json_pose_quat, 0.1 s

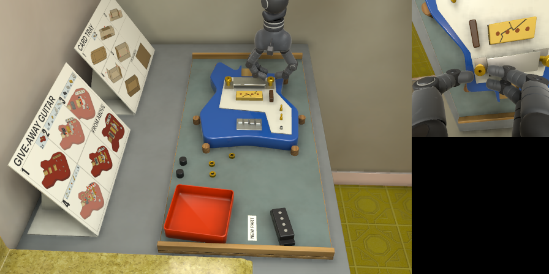R 751 -422 84, -1 0 -100, 100 8 -1, 23, tips 0 -24 158, 15 22 159, -15 22 160. Base. Camera 490 762 911, 29 -68 -67, -93 -35 -5
{"arm": {"position": [0.751, -0.422, 0.084], "rotation": [0.005, -0.679, -0.734, 0.002], "gripper": 0.023, "thumb": [0.000, -0.024, 0.158], "index": [0.015, 0.022, 0.159], "middle": [-0.015, 0.022, 0.160]}, "base": [0.000, 0.000, 0.000]}

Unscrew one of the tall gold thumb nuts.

{"arm": {"position": [0.750, -0.422, 0.080], "rotation": [0.005, -0.679, -0.734, 0.001], "thumb": [0.000, -0.023, 0.158], "index": [0.015, 0.022, 0.160]}}
